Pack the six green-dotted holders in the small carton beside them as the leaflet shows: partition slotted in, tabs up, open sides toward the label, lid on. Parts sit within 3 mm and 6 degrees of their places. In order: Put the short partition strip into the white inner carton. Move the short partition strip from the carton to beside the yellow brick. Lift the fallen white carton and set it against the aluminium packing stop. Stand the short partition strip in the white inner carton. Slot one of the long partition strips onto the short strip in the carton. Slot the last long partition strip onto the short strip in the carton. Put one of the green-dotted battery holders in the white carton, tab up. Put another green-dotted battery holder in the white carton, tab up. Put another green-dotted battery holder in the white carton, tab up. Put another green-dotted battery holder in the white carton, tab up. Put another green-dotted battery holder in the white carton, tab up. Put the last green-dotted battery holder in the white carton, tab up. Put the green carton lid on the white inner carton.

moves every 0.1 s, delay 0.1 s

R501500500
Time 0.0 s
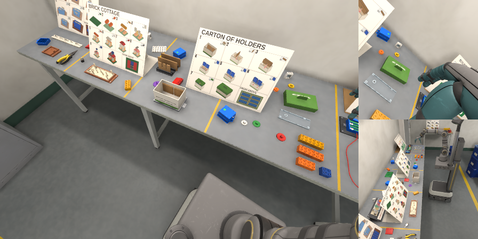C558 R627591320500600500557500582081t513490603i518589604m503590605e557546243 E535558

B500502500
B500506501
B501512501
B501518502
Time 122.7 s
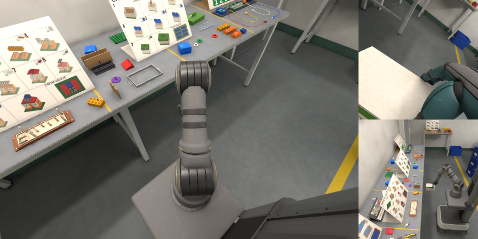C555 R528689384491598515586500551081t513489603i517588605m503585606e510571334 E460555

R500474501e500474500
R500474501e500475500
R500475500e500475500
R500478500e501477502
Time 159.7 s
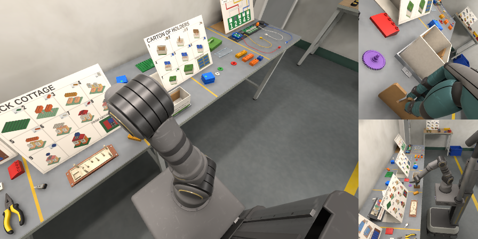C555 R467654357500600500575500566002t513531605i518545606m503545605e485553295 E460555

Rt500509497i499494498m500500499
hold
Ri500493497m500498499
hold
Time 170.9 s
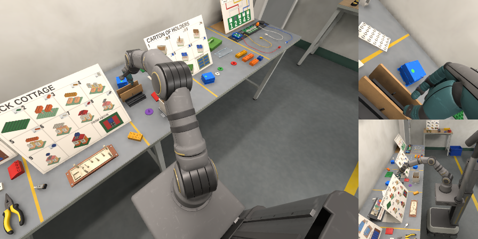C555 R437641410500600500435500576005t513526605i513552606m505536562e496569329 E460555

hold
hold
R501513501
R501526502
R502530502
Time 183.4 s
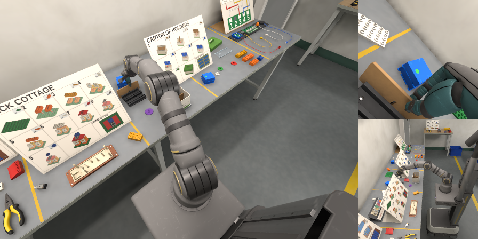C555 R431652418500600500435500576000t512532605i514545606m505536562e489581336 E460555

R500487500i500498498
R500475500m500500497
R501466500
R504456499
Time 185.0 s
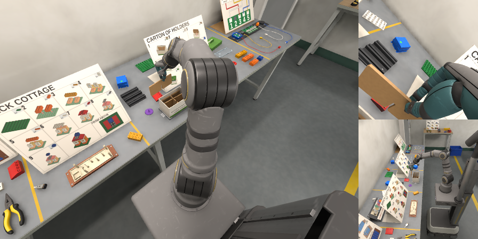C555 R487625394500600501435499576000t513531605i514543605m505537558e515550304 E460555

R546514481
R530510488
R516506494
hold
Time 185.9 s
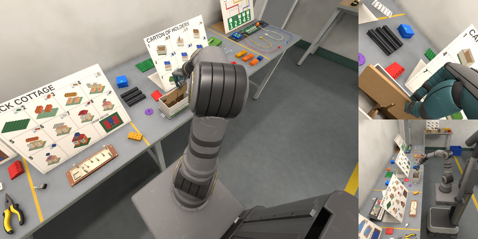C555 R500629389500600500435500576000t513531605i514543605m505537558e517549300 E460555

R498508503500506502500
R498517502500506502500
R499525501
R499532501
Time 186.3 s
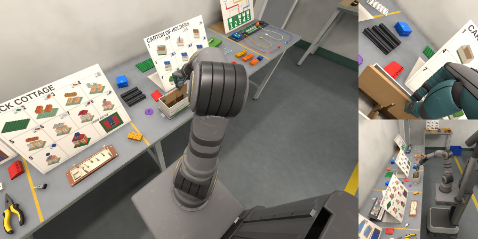C555 R500633389498600500440499580000t513531605i514543605m505537558e517549302 E460555

R500534501
R500529501
R500523500
R499519500497500498500
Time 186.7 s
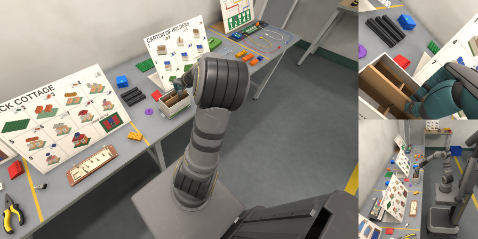C555 R500643390498600500440498580000t513531605i514543605m505537558e520551307 E460555

R498518502494500496500
R498517502493500494500
R499515502493500494500t501505499i500500499m500500499
R499509501t500502500m500500499
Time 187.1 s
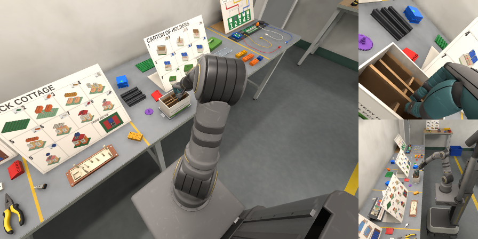C555 R500650390503600494440506580000t513531605i514543605m505537558e519554312 E460555

Rt500499500i500501500m500500501
Rt500499500i500502501m500500501
Rt500498500i499503501
R500500500t500498499i499504501
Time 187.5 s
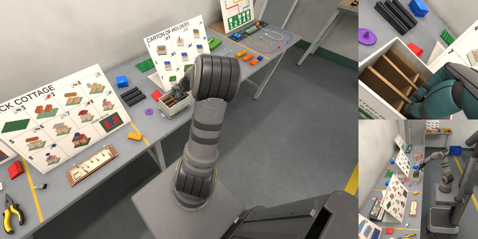C555 R499652390505599491440510580000t512528605i514543605m505537558e519554314 E460555

Rt501495499i499508500
Rt500496500i499508500m500500502
Rt500499500i499506499m500500503
Rt500502500
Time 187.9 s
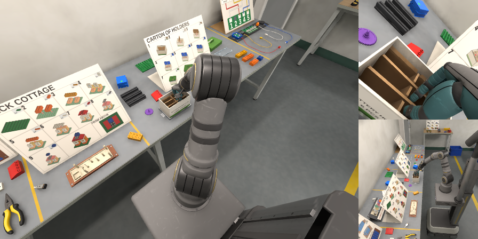C555 R499652390505599491440510580005t513525605i513549606m505537559e519554314 E460555

Rm500500502
hold
Rm500500501
hold
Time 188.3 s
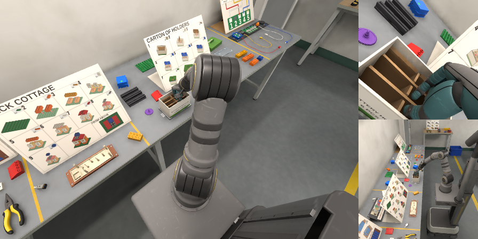C555 R499652390505599491440510580005t513527605i513552605m505537562e519554314 E460555

hold
hold
R500491500
R501480501
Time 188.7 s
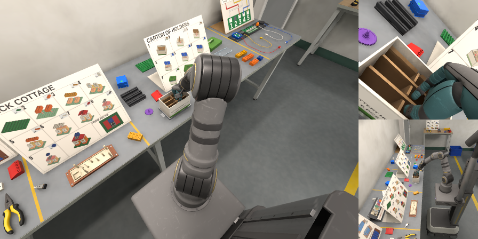C555 R499652390505599491440510580005t513527605i513552605m505537562e519554314 E460555

R506465503499501501500
R515458506499503503500t500497500i500503500
R534461513498508507500t500491500i500508500
R552473520498512510500t500486500i500514500
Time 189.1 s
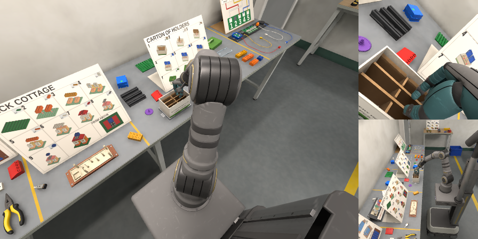C555 R503640391503600491442509581007t513526605i513553605m505537562e518552308 E460555

R565492525497514513500t500483500i500517500
R568509526498515513500t500482500i500518500
R563525524499514513500
R555534521500512511500
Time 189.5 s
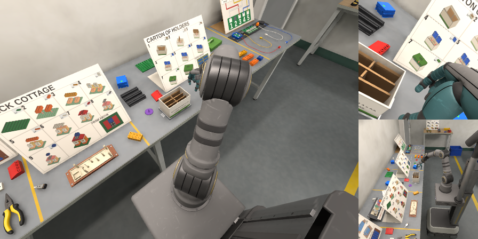C555 R524638399486598488455504589035t513507605i513572606m505537562e528558316 E460555

R543533516500510508500e532528521
R530527511500507506500
R516516506
hold
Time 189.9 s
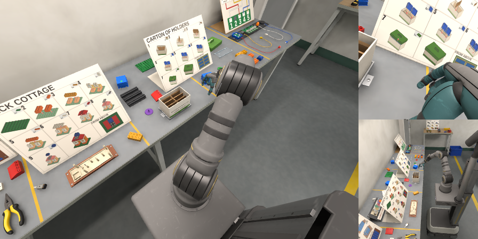C555 R538647404475596490465501594042t513502605i513576605m505537562e536565322 E460555

hold
hold
hold
hold
hold
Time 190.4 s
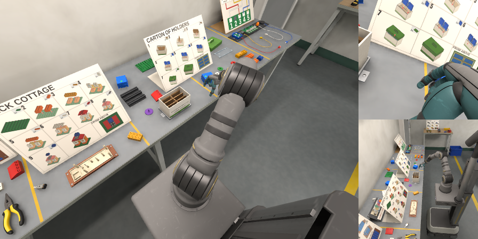C555 R539649405474596490466500594042t513502605i513576605m505537562e537567323 E460555

R498499501
hold
hold
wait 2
R500500500 B504493500
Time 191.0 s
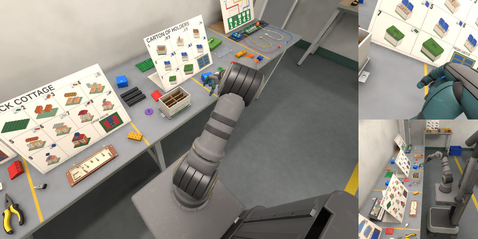C555 R539649405474596490466500594042t513502605i513576605m505537562e537567323 E460555

B512481500
B520468500
B526458500
B530452500
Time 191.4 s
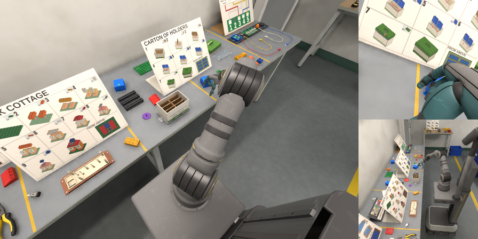C555 R539649405474596491466500594042t513502605i513576605m505537562e537567321 E460555

B532449500
B531451500
B527457500
B520467500
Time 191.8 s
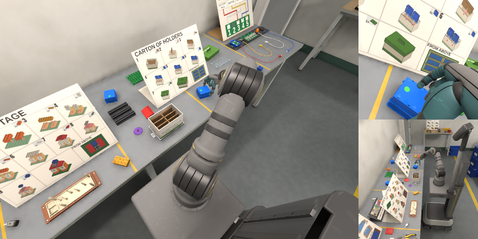C555 R539649405474596490466500594042t513502605i513576605m505537562e536567320 E460555

B512480500
hold
hold
hold
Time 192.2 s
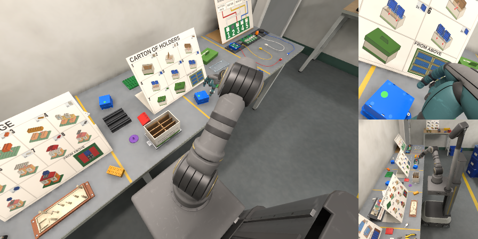C555 R539649405474596490466500594042t513502605i513576605m505537562e537566323 E460555

hold
hold
hold
R499511502
R499522505
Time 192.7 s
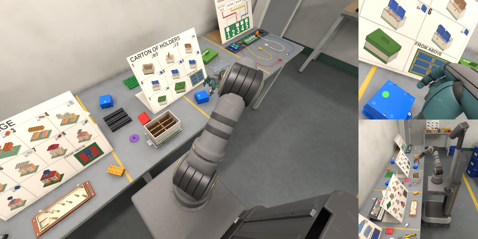C555 R539649405474596490466500594042t513502605i513576605m505537562e537567323 E460555

R500527505
R500524503
R500517501
R499512500
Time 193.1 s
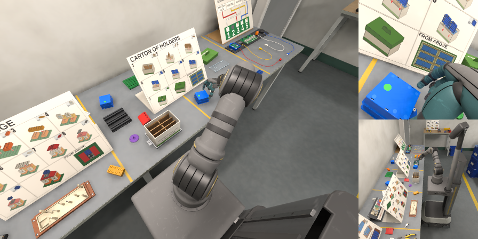C555 R539658406474596490466500594042t513502605i513576605m505537562e540572326 E460555

R499506500
hold
hold
hold
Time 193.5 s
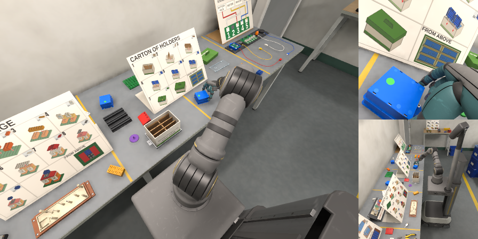C555 R539660406474596490466500594042t513502605i513577605m505537562e540572327 E460555

Rt500504500i500495500
hold
Rt500504500i500495500
Rt500501500i500499500
Ri500498500m500500499
Rm500500498
Rt500502500
hold
Rt500503500m500500499
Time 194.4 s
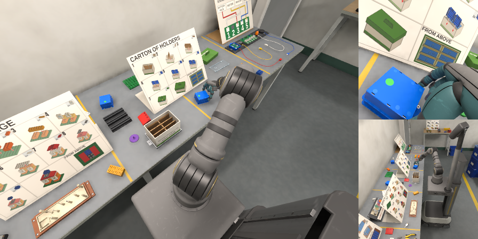C555 R539660406474596490466500594039t513504604i513573605m505537560e540572327 E460555

hold
R498495500502500496500
R496486499504500489500t500502500i500497500
R492476497507499482500
R489469496509499476500
R489462496509500475500
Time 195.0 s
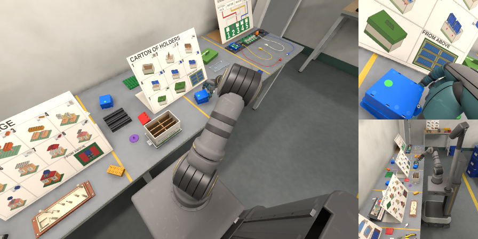C555 R538655406488599496466500594039t513504604i513573605m505537560e534564321 E460555

R489454497507500479500
R485448496505503485500
R475446495502508492500
R461447493501515497500
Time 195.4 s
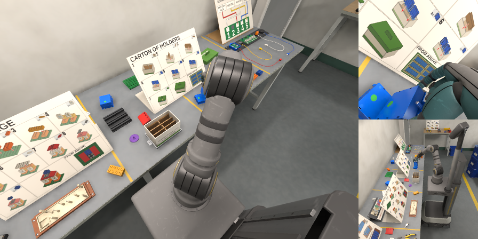C555 R535641405511599504466500594038t513504604i513573605m505537560e524556314 E460555

R448450490499520499500
R440456485499524500500
R437461480499526500500
R437468474500529500500
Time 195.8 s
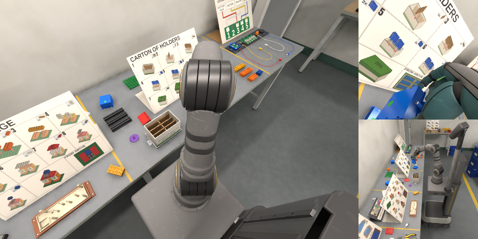C555 R516622401514599501491500600038t513504604i513573605m505537560e510548299 E460555

R438474467500531499500
R440483459500532499500
R443493451500532499500
R448504444500532499500
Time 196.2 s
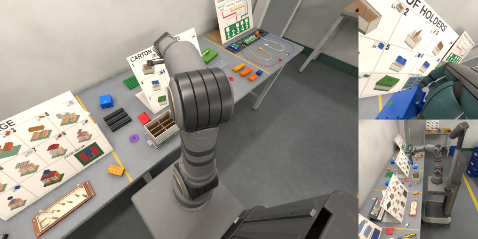C555 R497614390514599497522500597038t513504604i513573605m505537560e509547293 E460555

R453514440499531499500
R459522438498529499500
R466528437498527499500
R473528442498523499500
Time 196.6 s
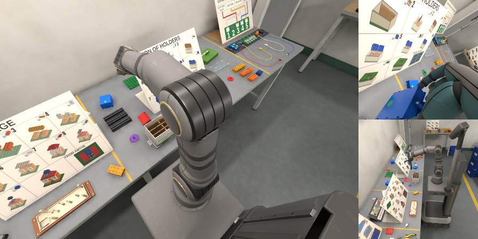C555 R478618367512599492560499580038t513504604i513573605m505537560e505547290 E460555

R480525453498518500500
R487518468498513500500
R493510483
hold
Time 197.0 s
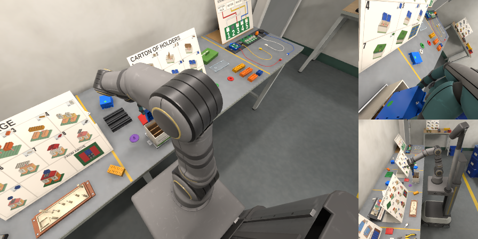C555 R471626351510599489575499566038t513504604i513573605m505537560e503547291 E460555

hold
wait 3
R501500501
hold
hold
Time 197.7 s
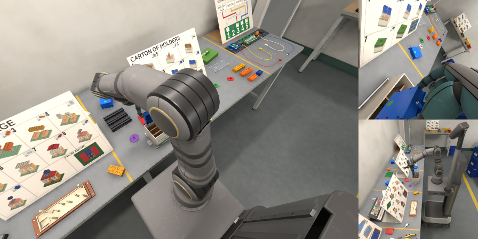C555 R471626350510599488576500565038t513504604i513573605m505537560e503547291 E460555

hold
R502506500499501501500
R504512499498502502500t499505500i500496500m500500499
R505517499497502503500
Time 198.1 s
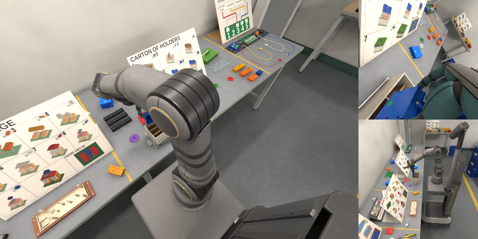C555 R471627350510599487576501565038t513504604i513573605m505537560e503547291 E460555

R503518500497501504500t500505500i500495500m500500498
R502516501497501504500
R501514501t501505500
R501512501m500500499
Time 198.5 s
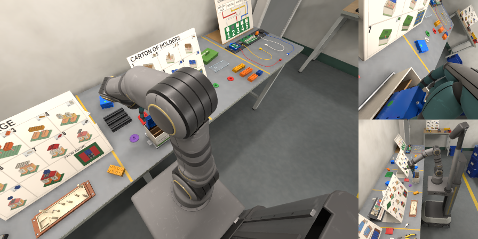C555 R472634350505598483577507563037t512505604i513572605m505537558e502548293 E460555

R500510501
R500508501
R500507500
R499506499501500498500
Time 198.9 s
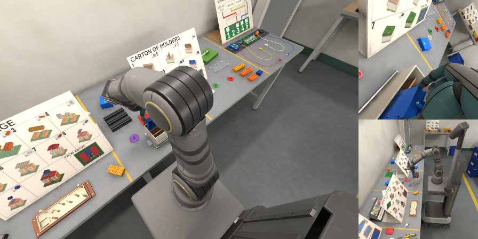C555 R472637350505599483577507563037t513505604i513572605m505537557e501548294 E460555

R498504498503500497500
R498501499503500497500
R499500500
hold
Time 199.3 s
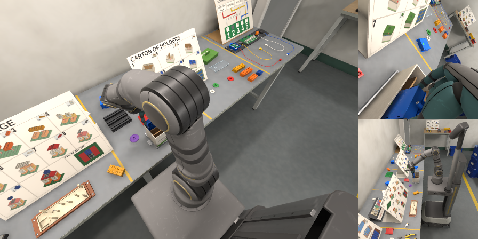C555 R472638349508599486578503563037t513505604i513572605m505537557e499548294 E460555

hold
R498506501499499495500t500504500
R496511501497498491500t500503500i501496500
R495515502497498491500m500500501
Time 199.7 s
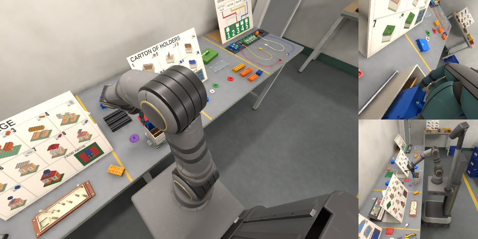C555 R471639350511598486577501563037t513505604i513572605m505537557e498549295 E460555

R496514502497499494500t500502500i501497500
R498510502t500501500i500499500m500500501
Rt500499500i499501500m500500499
Ri499502500m500500499
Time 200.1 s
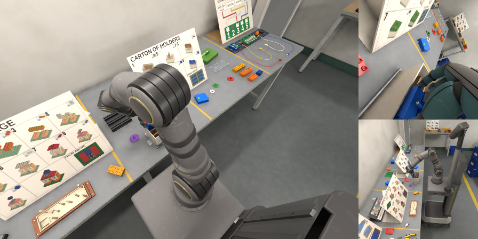C555 R470644350518597483576497565038t513504604i513573605m505537558e493552300 E460555

Rt500498500i499502500
Rt500497500i500503500
hold
Rt500499500i500503500m500500502
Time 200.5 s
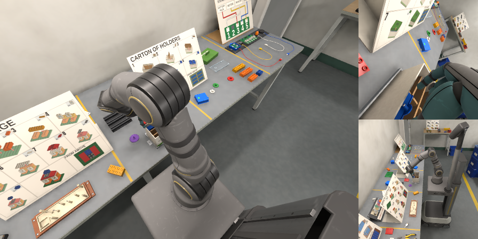C555 R470644350518597483576497565043t512501604i512576605m505537557e492552300 E460555

Ri500501500m500500503
Rm500500504
Rm500500503
Rm500500502
hold
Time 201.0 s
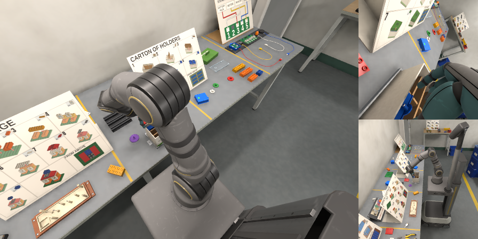C555 R470644350518597483576497564043t513501604i512577605m505537562e492552300 E460555

Rm500500501
R500498500
R500490500
R502481503500499500500
R508475517500494501500
R516476534501487502500
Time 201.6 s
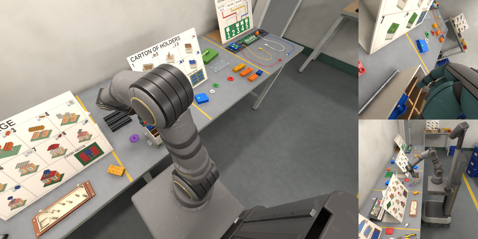C555 R470640350518597483576497565043t513501604i512577605m505537562e494551299 E460555

R525480551502481503500
R532485561503476504500
R539491565503473505500
R545496564503471505500
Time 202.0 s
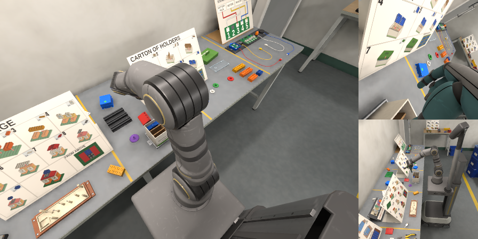C555 R479633368517598489559499581043t512501604i512577605m505537562e500549297 E460555

R550502560503470506500
R554508554503470506500
R555513546502471506500
R554516538502473506500
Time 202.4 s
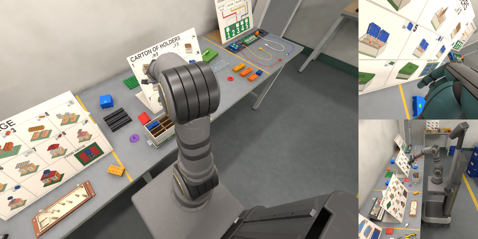C555 R499635391512599497522500598043t512501604i512577605m505537562e506549300 E460555

R552518531501476506500
R552521525501478505500
R551522522501479505500
R554526518501479505500e563520524
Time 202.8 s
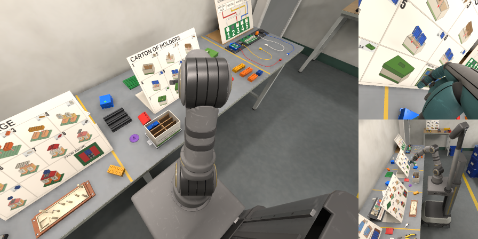C555 R514641399508600499497501600043t512501604i512577605m505537562e512551307 E460555

R557529516500478506500
R553528513500480505500
R543523510501483505500
R527514506501490503500
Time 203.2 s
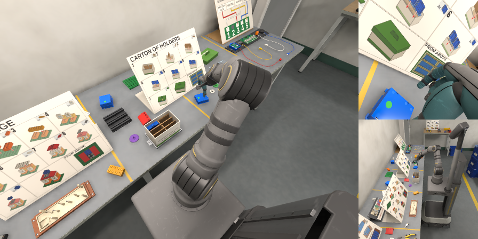C555 R535652405501600500470501595043t512501604i512577605m505537562e540562315 E460555

R513507502
hold
R499501500500499500500
hold
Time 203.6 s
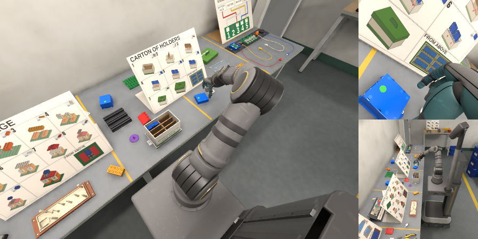C555 R538654406500600500466500594043t512501604i512577605m505537562e544565316 E460555

hold
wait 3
R498499500
hold
hold
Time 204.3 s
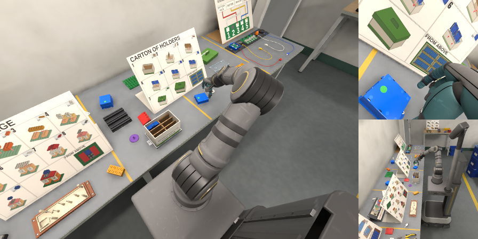C555 R538654406500600500465500594043t512501604i512577605m505537562e544565316 E460555

hold
R501512502500501500500
R501523503500502500500
R501528503
R501524502
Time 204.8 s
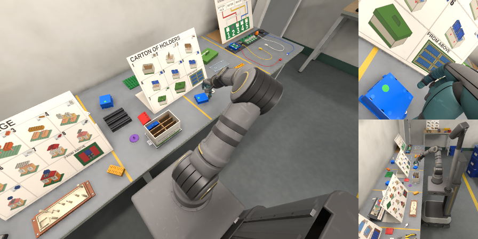C555 R538659406500600500466500594043t512501604i512577605m505537562e546568318 E460555

R501517501
R500512500
hold
hold
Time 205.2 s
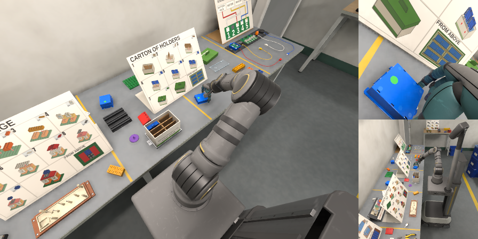C555 R538665406500600500467500594043t512501604i512577605m505537562e547571320 E460555

hold
Rt500503500i500497500
Rt500506500i500494500
hold
Rt500505500i500499500
